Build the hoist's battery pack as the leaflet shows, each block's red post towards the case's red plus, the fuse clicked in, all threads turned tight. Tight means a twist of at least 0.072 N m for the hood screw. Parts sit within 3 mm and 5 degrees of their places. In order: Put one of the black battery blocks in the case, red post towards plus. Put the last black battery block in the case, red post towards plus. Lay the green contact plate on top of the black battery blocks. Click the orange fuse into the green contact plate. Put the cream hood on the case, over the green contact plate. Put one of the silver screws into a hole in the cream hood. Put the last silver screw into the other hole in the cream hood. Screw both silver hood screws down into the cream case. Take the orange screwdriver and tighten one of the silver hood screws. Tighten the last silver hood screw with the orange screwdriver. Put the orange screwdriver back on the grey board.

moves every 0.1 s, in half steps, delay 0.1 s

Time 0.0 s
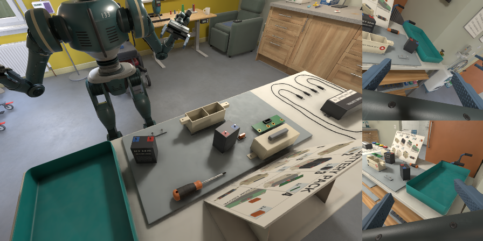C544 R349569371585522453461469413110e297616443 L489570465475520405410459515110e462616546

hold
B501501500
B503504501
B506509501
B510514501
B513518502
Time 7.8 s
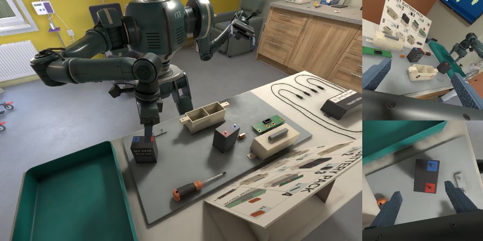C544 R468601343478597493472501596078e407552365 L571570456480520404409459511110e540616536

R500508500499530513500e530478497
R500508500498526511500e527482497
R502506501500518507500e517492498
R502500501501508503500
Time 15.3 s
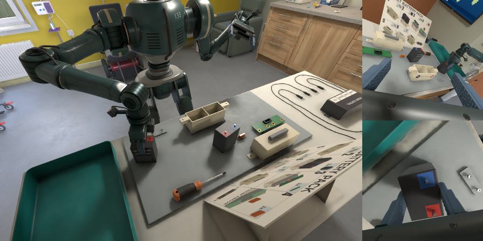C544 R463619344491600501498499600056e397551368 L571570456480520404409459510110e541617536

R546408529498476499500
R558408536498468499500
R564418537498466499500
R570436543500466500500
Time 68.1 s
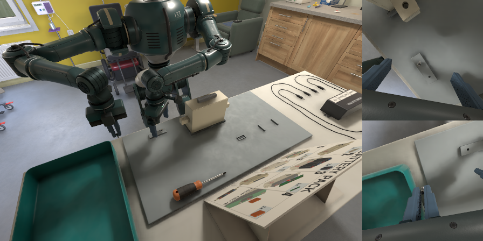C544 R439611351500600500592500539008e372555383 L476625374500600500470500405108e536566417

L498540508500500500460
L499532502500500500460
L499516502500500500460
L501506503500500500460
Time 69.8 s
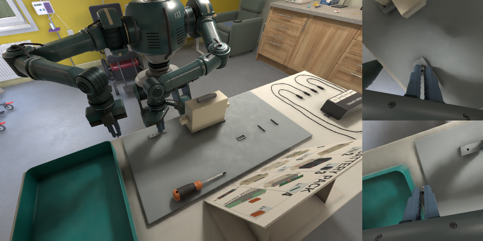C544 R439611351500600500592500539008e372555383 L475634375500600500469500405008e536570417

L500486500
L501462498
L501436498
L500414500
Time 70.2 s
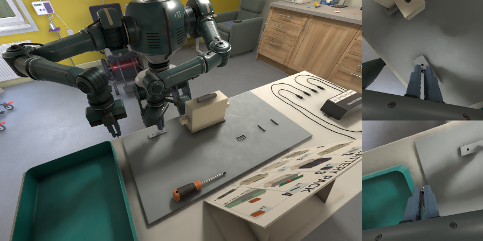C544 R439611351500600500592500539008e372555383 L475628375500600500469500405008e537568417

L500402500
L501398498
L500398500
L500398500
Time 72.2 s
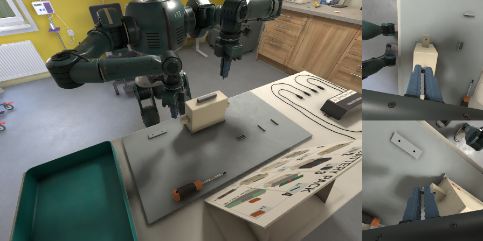C544 R493612375499600500525500597008e417554364 L543583400500600499535500406008e591538453

R528500512499486497500 L531590511501492498500
R511500504501494498500 L511598504
L501588503
L497564501
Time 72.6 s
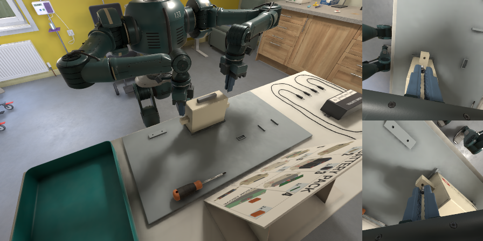C544 R499612377500600500515500599008e424555364 L549603402500600501541500409008e596547460

L498538499
L500516500
hold
hold
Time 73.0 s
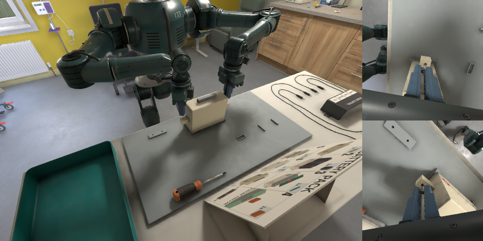C544 R499612377500600500515500599008e424555364 L549610402501600500541500409008e596552459

hold
R501508498502500501500 L500506496499500502500
R501514498 L501512491
R501514498 L502512492499500502500
R500512500 L502510497
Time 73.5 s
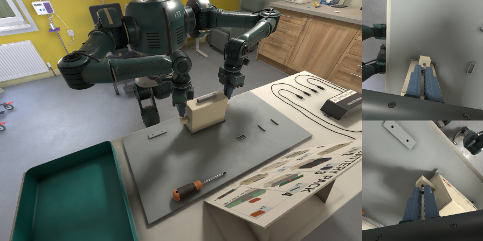C544 R499613377500600501515499599008e425555364 L549611401500600500541500409008e596553459

L501506498
hold
hold
hold
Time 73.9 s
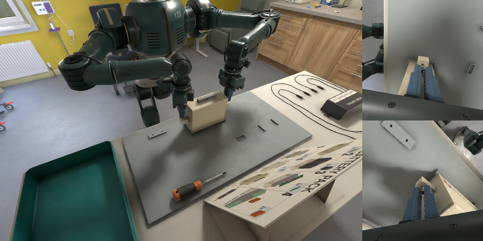C544 R499615377500600501515499599008e425556364 L549613400499600499541500409008e596553459

R501502498 L500504500
R501506498502500501500 L500508500
R500508500 L500510500
R500508500 L500510500
R500510500 L500510500
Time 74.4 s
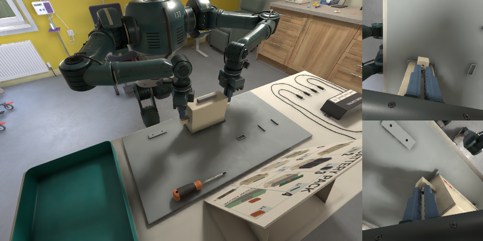C544 R499616377499600501515499599008e425557364 L549614400499600499541500409008e596554459

R500510500 L500508500
L500504500
hold
hold
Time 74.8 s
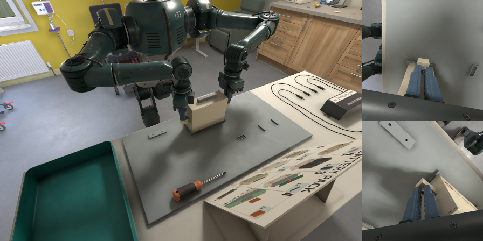C544 R499617377499600501515499599008e425558364 L549616400499600499541500409008e596555459

R499504502499500497500 L499506502
R501508503499508497500 L499510502500508500500
R502506501500546500500 L500508500500546500500
R502502501502586501500 L499506502500588500500
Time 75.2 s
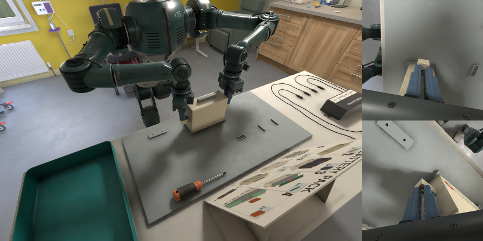C544 R499618377501600501523499597008e424558364 L549617401500600499534499406008e596555459

R502502501501606498500 L499506502500606500500
R502502501501608498500 L499506502502610501500
R502502501503608499500 L499506502502610501500
R502502501503610499500 L499506502502610501500
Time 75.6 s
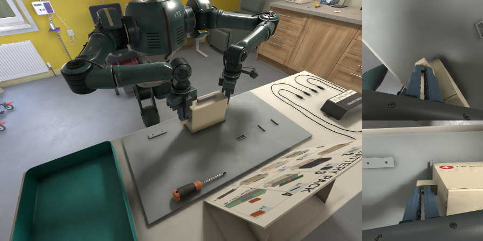C544 R499618377500600501585499552008e425560364 L549617401500600499457499410008e596555459

R500502500501610498500e500498500 L499506502502610501500
R500502500501608498500 L499506502502610501500
R500502500501608498500 L500506500502610501500e499492497
R500502500503610499500 L500506500502610501500
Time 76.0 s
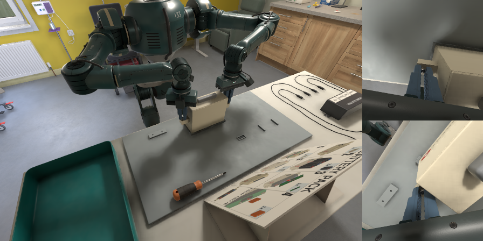C544 R499618377500600501596500472008e425560364 L549617401500600499404499471008e596555459

R500502500503610499500 L500506500500610500500
R500502500500608500500 L500506500500610500500
R500502500500608500500 L500506500502610501500
R500502500503608499500 L500506500502610501500
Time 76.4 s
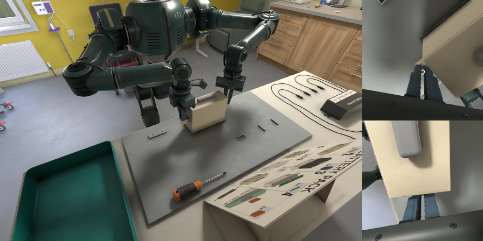C544 R499618377500600501543500410008e425562364 L550617401500600499414500551008e596554459

R500502500503608499500 L500506500500612500500
R500502500502610501500 L500506500502612501500e499494497
R500502500502610501500 L500508500502610501500
R500502500500608500500 L500508500502610501500
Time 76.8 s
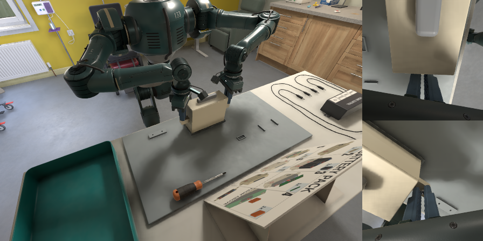C544 R499618377500600501462501407008e424564364 L550617401500600499481501598008e596554459

R500502500500608500500 L500508500502610501500
R500502500503610499500 L500508500502610501500
R500502500503610499500e502504501 L500508500502610501500
R500502500501608498500 L500508500500610500500
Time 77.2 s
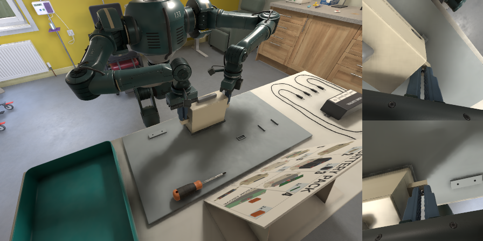C544 R499618377500600501406501466008e424566365 L550617401500600499560501580008e596554459

R500502500500608500500 L500508500500610500500e499496497
R500502500502610501500 L500508500503610499500
R500502500503610499500 L500508500503610499500
R500502500501600498500 L500508500502602501500
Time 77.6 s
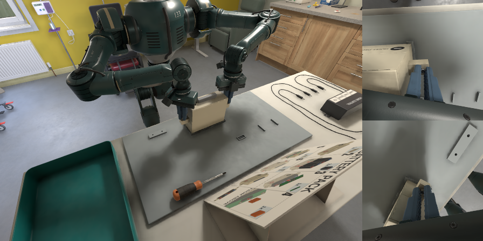C544 R499619377500600501412500547008e424567365 L549617400500600499600500510008e596553459

R500502500500562500500 L500508500500564500500
R502502501502522501500 L500508500500524500500
hold
hold
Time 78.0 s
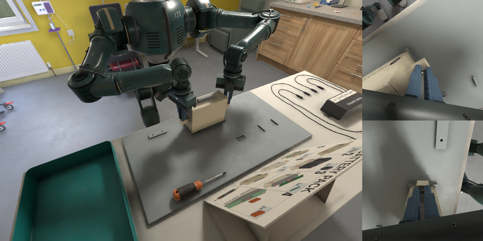C544 R499619377500600501436499577008e424569365 L549617400500600499596500471008e596553459

R500502500500498500510 L500508500500500500510
R500502500500498500506 L500508500500500500506
hold
hold
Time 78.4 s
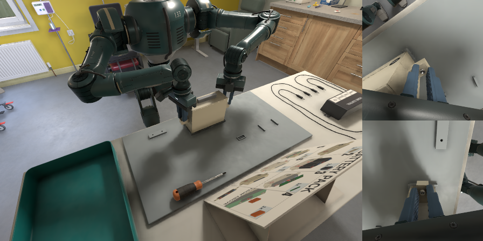C544 R499619377500600501435500576014e424569365 L549617400500600499596500470014e596553459

R503500499500492500500 L500504500500492500500
R503500499500454500500 L500502500500452500500
R500500500500412500500 L500502500500412500500e499500497
R498500499500394500500 L501502498500394500500
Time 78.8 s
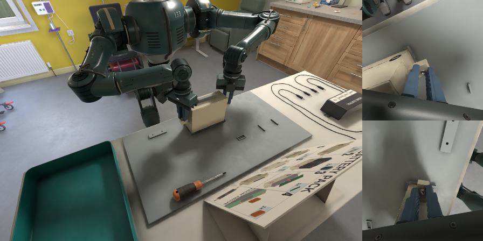C544 R499619377500600501419500558014e425568365 L549617401500600499600500495014e596554459

R500500500500392500500 L501502498500390500500
R500500500500392500500 L503502499500390500500
R500500500498392499500 L503502499499390497500e501496498
R500500500498392499500 L502502501499390497500
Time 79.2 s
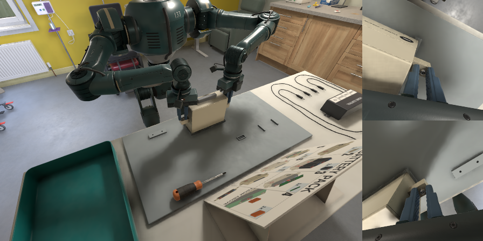C544 R499619377500600501402501480014e424566365 L549617401499600500571501570014e596554459

R500500500499390502500 L501502498500392500500
R500500500499390502500 L501502498500392500500
R501500498500392500500 L503502499498390499500
R501500498500392500500 L500502500498390499500e502494501
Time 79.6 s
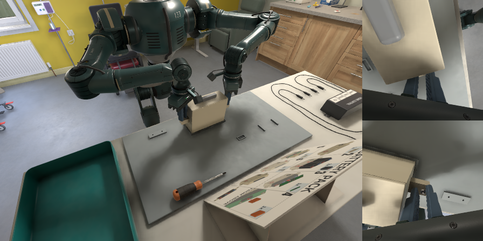C544 R499619377500600501450501414014e425565364 L549617401500600500496500600014e596554459

R500500500498392499500 L500500500500390500500
R500502500498390499500 L500500500500392500500
R500502500500390500500 L500500500500392500500
R500500500500392500500e503488499 L500500500500390500500
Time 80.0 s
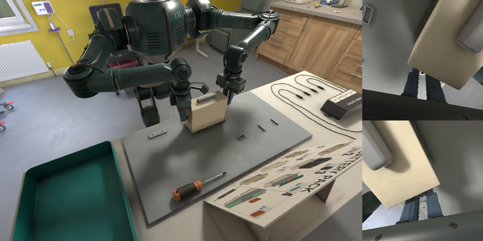C544 R499619377501600501530501405014e424563364 L549617401500600500423500564014e596554459

R500498500500392500500 L500500500498390499500
R500500500499390502500 L500500500498392499500
R500500500497390501500 L500500500500392500500
R500500500500392500500 L500500500500390500500e498498496
